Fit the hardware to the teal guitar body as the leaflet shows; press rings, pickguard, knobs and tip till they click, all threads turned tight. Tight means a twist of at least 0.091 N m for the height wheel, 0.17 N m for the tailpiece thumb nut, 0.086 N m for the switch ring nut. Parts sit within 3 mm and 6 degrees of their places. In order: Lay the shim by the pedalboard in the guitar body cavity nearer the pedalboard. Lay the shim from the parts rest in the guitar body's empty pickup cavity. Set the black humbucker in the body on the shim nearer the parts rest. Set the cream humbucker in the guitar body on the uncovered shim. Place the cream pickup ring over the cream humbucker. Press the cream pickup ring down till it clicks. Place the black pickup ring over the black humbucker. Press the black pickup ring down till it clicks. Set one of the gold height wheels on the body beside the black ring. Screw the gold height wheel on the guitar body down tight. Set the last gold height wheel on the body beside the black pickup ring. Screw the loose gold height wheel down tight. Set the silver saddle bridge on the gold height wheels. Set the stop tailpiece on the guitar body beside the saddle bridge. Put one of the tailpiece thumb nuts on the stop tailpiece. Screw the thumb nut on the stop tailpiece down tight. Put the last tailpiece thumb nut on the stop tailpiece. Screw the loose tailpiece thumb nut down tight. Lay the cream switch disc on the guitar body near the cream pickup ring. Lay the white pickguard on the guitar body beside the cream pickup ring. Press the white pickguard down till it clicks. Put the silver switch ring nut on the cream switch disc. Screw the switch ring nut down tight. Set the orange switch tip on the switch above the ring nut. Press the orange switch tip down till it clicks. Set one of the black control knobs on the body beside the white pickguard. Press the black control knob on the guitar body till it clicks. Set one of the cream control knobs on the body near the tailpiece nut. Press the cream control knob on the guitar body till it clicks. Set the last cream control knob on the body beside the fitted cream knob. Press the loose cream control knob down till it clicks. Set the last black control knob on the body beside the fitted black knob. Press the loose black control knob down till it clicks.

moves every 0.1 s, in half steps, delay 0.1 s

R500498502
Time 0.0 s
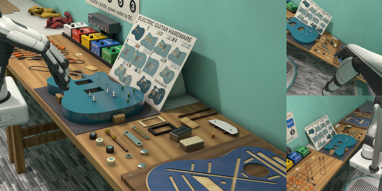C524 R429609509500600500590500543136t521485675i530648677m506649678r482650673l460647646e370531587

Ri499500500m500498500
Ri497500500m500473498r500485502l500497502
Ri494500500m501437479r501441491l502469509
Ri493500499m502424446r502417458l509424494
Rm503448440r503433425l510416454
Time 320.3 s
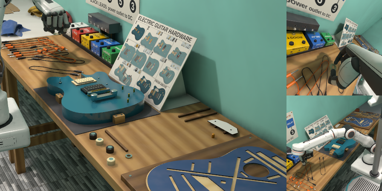C524 R400648751503600498587496452012t525543654i525589657m509563591r486560582l469559574e367579658

B485441500
B484438500
B484436500
R498498498 B485438500
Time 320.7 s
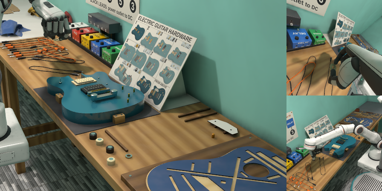C524 R405648725503600498587496452012t525543654i525589657m509563591r486560582l469559574e373580631

B486442500
B487448500
B489455500
B491464500
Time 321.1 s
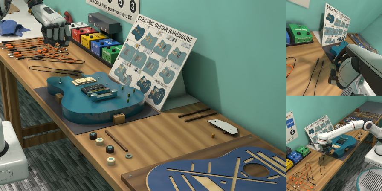C524 R410648701503600498587497452012t525543654i525589657m509563591r486560582l469559574e377580608

B494475500
B497488500
hold
hold
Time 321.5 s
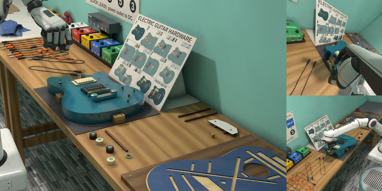C524 R412648692503600499587497452012t525543654i525589657m509563591r486560582l469559574e379580601

hold
hold
hold
hold
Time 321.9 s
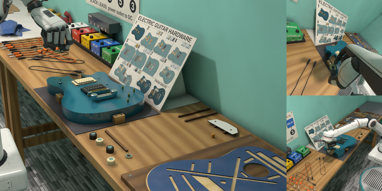C524 R412648692503600498587496452012t525543654i525589657m509563591r486560582l469559574e379579602

R501498496
R502492490500502500500
R503486480500504500500
R505484462500506500500
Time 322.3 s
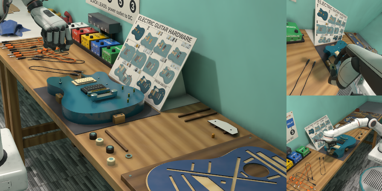C524 R413647690503600498587496450012t525543654i525589657m509563591r486560582l469559574e379578600

R508488445500508500500
R514492423500512500500
R516496407500514500500
R516504397500516500500
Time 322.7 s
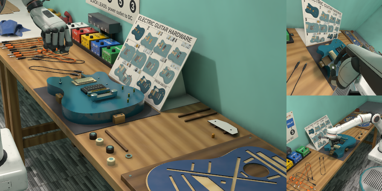C524 R415646675503600499583497444012t525543654i525589657m509563591r486560582l469559574e380567588

R517512395498518500500
R517528405496518499500
R514544421496516499500
R507554446498512500500
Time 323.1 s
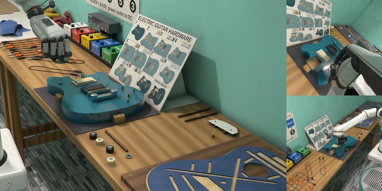C524 R418652655503600499575497434012t525543654i525589657m509563591r486560582l469559574e381559576

R503550472498508500500
R502540488
R501526496
hold
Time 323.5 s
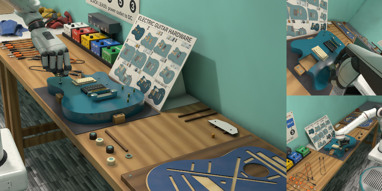C524 R419661652503600498573496431012t525543654i525589657m509563591r486560582l469559574e382560577

R500500498
R500498498
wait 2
R500498498500502500500
R502500500
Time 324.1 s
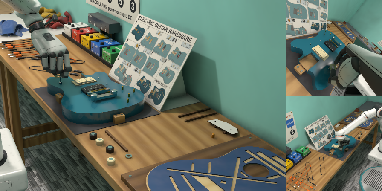C524 R419661652503600498573496431012t525543654i525589657m509563591r486560582l469559574e382560577

R505502505502500498500
R505508505
R502516500
R500522498
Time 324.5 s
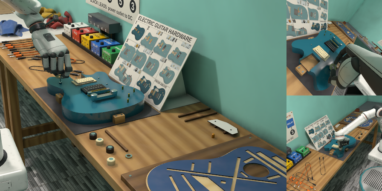C524 R420663653504600498572496431012t525543654i525589657m509563591r486560582l469559574e382561578

R500520498
R500514498
R500510498
R500506498
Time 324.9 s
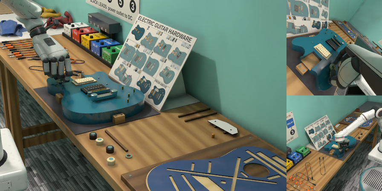C524 R420667653504600498572496431012t525543654i525589657m509563591r486560582l469559574e382562580

hold
hold
hold
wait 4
R500500500
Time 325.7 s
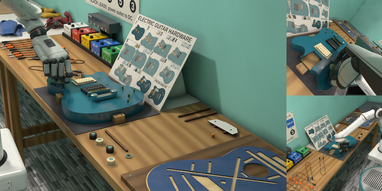C524 R420667653504600498572496431012t525543654i525589657m509563591r486560582l469559574e382562580

R500504500
R500506498
R500506498
R500506498
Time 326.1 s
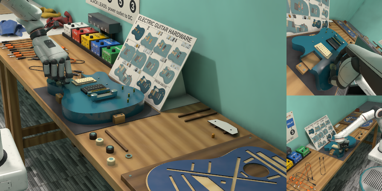C524 R420669653504600498572496431012t525543654i525589657m509563591r486560582l469559574e382562580

R500506498
R500498498t500503499r500501499
hold
hold
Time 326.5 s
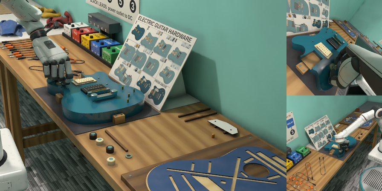C524 R420669653504600498572496431012t524543654i525589657m509563591r486560581l469559574e382562580

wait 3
Rt500503499
R498498500t500501500i500498500
Rt500499500i500501500
Ri500501500
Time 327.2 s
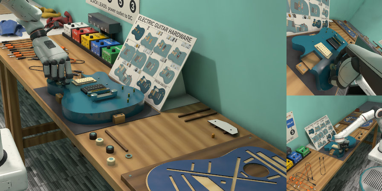C524 R420669653504600498572496431012t524543655i525590657m509563591r486560581l469559574e382562580

R500500498t500498500i500502500
Ri500501500
hold
hold
R500486498
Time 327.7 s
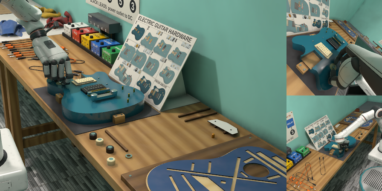C524 R420669653504600498572496431014t524542654i525591657m509563591r486560581l469559574e382562580

R500474498
R500464498i500501500m500499505r500498504l500499502
R500460498t500498500i499503500m500499508r500498506
R507458495500496500500t500493500i499508499m500500509l501496505
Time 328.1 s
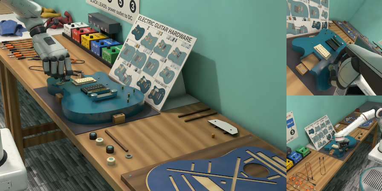C524 R420663653504600499572496431014t524541654i525592657m509563594r486559584l469558575e382561578

R521458487500490500500t499490501i499509500m500500508l502497505
R554460471502482500500t499493500r500500503l501498504
R585462454502476502500i500503500m500499503l501500503
R606470442502474502500m500500502r500500503
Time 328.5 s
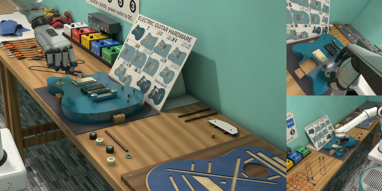C524 R428655649503600500579497438028t523532655i523601657m509562604r486558589l470554581e384556568

R614478439502472500500t499499502i499501502r500500503l501500502
R615484437500470500500t498494511i498506512r500500503l500500502
R617488435500470500500t498491518i499508519r500499502l500501502
R617492437502472500500t502484518i499515516r500499502
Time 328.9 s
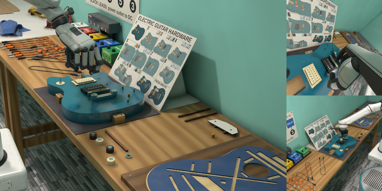C524 R452651637500600501590500457035t522528662i522606666m509562605r486558592l470554583e386552553

R617494437502470500500t502483510i500512507
R617494437500470500500t500488503i500511502
R615496437500470498500
R617498437502470498500t499498500
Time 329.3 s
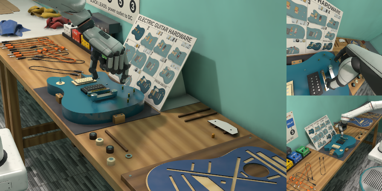C524 R477650624497600501598503479061t522510677i521622678m509562605r486557594l470555584e388551547

R615498435502470498500i500501500
R617498437500468498500t500499500
R617500437500468500500
R612502439502470500500
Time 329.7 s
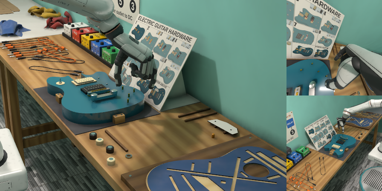C524 R501650611494600500600506503063t522508676i521624678m509562605r486557594l470555584e395552546

R608504442502472498500
R603504445500474498500
R601506447500476500500
R603508445500474500500
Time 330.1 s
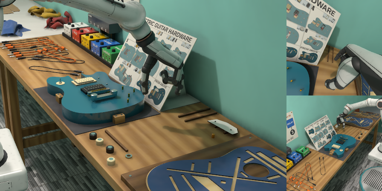C524 R524651600492600498597508524064t522508676i521624678m509562605r486557594l470555584e409556547

R606512442500474498500
R606518442500474498500
R605524444500474500500
R599532448502474500500
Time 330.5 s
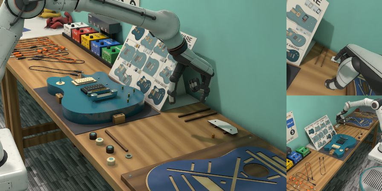C524 R546654588492600496590509542064t522508676i521624678m509562605r486557594l470555584e429566546

R583538458502478500500
R561546468500482498500
R540550479500486498500
R518540491500492498500
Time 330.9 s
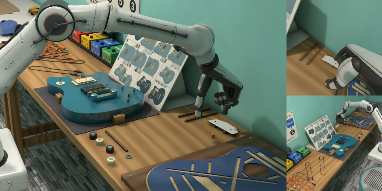C524 R563663579491599494582511556064t522508676i521624678m509562605r486557594l470555584e445580544

R507526495500496498500
R500512500
hold
hold
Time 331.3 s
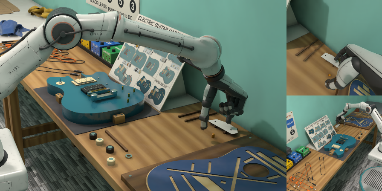C524 R564668578491599494580510559064t522508676i521624678m509562605r486557594l470555584e446581544

hold
hold
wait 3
R506500513
R516504527
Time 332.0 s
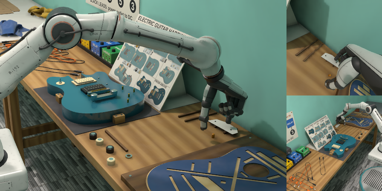C524 R565668579492599494580510559064t522508676i521624678m509562605r486557594l470555584e446582544

R520506534
R519506530
R511504520
R503508507
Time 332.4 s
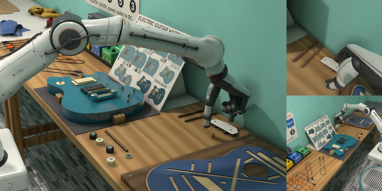C524 R569669586491599494580511559064t522508676i521624678m509562605r486557594l470555584e450588547

R498508498
R498510498
R498506500
hold
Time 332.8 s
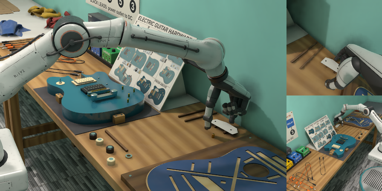C524 R569672586491599494580510559064t522508676i521624678m509562605r486557594l470555584e451588547

R491498494
R483496491
R480496488
R480498488
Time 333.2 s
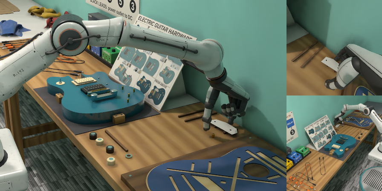C524 R567672585492599494580510559064t522508676i521624678m509562605r486557594l470555584e448585547

R482498489
R485496491
R492484497
R502474500500498498500t500504500i500496500
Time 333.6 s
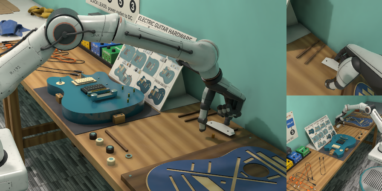C524 R564671582492600494580510559064t522508676i521624678m509562605r486557594l470555584e446581546

R519478505508498487500t500510500i500490500
R532492506518498479500t500512498i500487495
R522500502513500482500t500511494i500488489
R509498497t500510487i502488481
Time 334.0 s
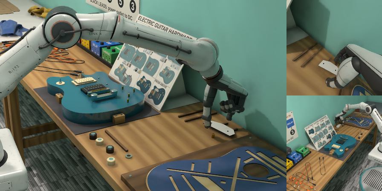C524 R569668584502600502580498560046t522519675i522611674m509562605r486557594l470555584e445580544

Rt500508486i500496491
Rt500504491i501497491
Rt502512492i501490496
Rt501505495i501496496
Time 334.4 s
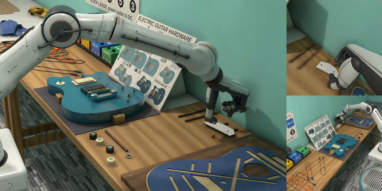C524 R570668584504600502580496560031t522529661i523602658m509562605r486557594l470555584e445580544

Rt501501497
Rt500498499
R498508500t501499498
R498528500t500501498
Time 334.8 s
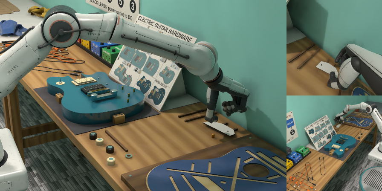C524 R570668584504600502580496560026t523533656i523599656m509562605r486557594l470555584e445580544

R498536500
R498528500
R498514500
hold
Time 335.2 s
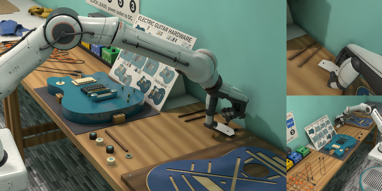C524 R570675584504600502580496560025t524534654i523599656m509562605r486557594l470555584e446582544

hold
hold
R498486500t500498500i500502500
R498470500
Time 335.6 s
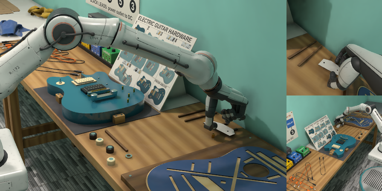C524 R570675584504600502580496560025t524534654i523599656m509562605r486557594l470555584e446581544

R498442498500500502500
R495420495497498504500
R484402485495496507500
R472404473492494511500t499499502i499501502
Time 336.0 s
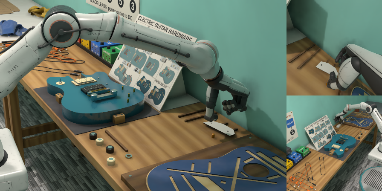C524 R569662583502600501580498561028t524532654i523601656m509562605r486557594l470555584e443578543

R466464463492494513500t497494512i498507512
R464530461492494513500t497491518i498508520
R474568475492496511500t502484517i499514516
R486564487t502483510i501511507
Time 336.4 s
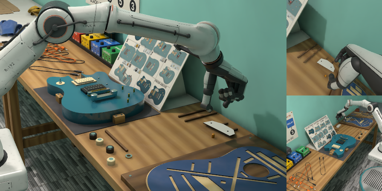C524 R562659576494600495577508563041t521524670i521611674m509562605r486557594l470555584e442577542

R494544497497498504500t501488504i501512502
R496528499t501494501i500507501
R500510500
Rt499499500
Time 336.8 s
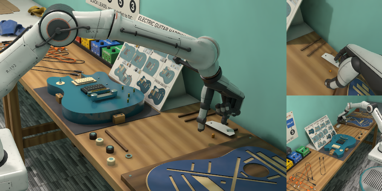C524 R561668575492599494576511564063t523509677i522624678m509562605r486557594l470555584e444579542

hold
Rt498500500
Rt499502500i500499500
Rt499508500i500493500
Rt500511500i500489500
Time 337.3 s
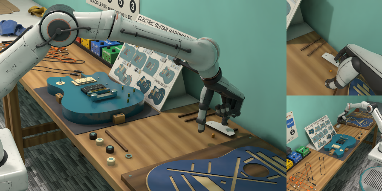C524 R561668575492599493576511564060t521511677i521622678m509562605r486557594l470555584e444579542

Rt500510498i500489497
Rt500509493i500489487
Rt500509486i502488479
Rt501507485i502491483
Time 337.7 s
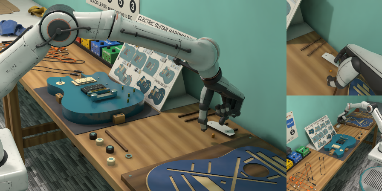C524 R561668575492599493576511564036t522526669i522604664m509562605r486557594l470555584e444579542

Rt500503492i501497492
Rt501505491i500499498
Rt501504496i500499500
Rt502503497
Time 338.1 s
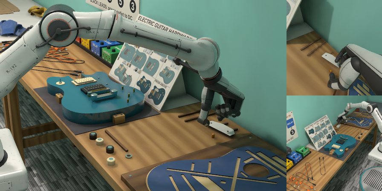C524 R561668575492599493576511564027t523532656i523600656m509562605r486557594l470555584e444579542

Rt501501498
Rt500501498
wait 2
R501488504502500498500
R508482514505500495500
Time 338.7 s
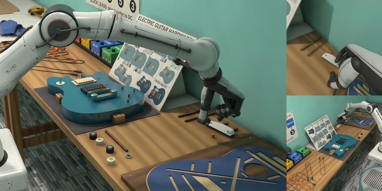C524 R561668575492599494576510564025t524534655i523599656m509562605r486557594l470555584e444579542

R523490532508500489500
R534508549511500486500
R529532542510500488500
R516546525508500489500
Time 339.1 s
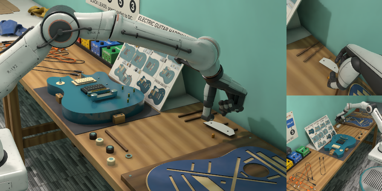C524 R567668583499600500576501565025t524534655i523599656m509562605r486557594l470555584e446581544

R504540511505500493500
R499526504
R500512500
hold
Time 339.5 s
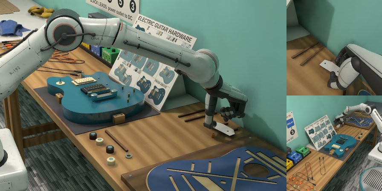C524 R569675585503600502576496565025t524534655i523599656m509562605r486557594l470555584e447583544

hold
hold
R498484500t500498500i500502500
R498468500
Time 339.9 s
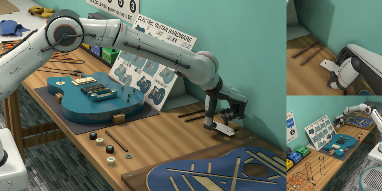C524 R569675585503600503576496565025t524534655i523599656m509562605r486557594l470555584e447582544

R496440497
R493422495497500504500
R485402481495500507500
R477406470492500511500t499499502i499501502
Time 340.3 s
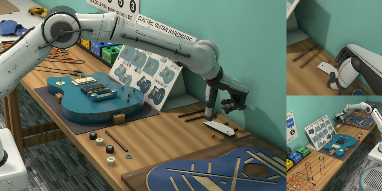C524 R568662584502600502576498565028t524532655i523601656m509562605r486557594l470555584e444579543

R469464458490500512500t497494512i498507513
R467532458490500512500t498491518i499508520
R475568469492500511500t500487517i500510515
R488562486t501482510i500514507
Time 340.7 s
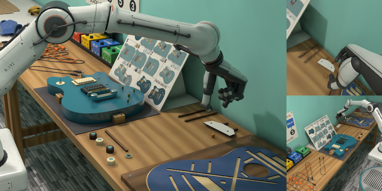C524 R562659576494600495576508564041t521523670i522610674m509562605r486557594l470555584e442577542

R496542497498500502500t501487504i500513502
R498528500t502493501
R498510500i500503500
Rt499499500
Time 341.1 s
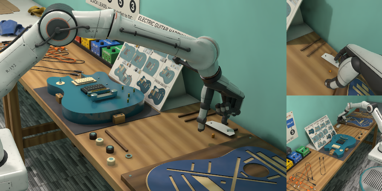C524 R561668575492600494576510564063t523509677i522624678m509562605r486557594l470555584e444578542

R498496500500500500500
hold
hold
R508502514
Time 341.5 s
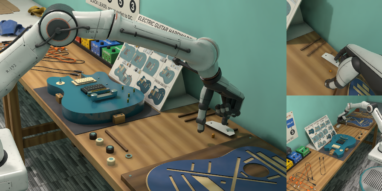C524 R561668575492599494576510564064t522508677i522625678m509562605r486557594l470555584e444578542

R517504527
R522508534
R521506530
R511506518
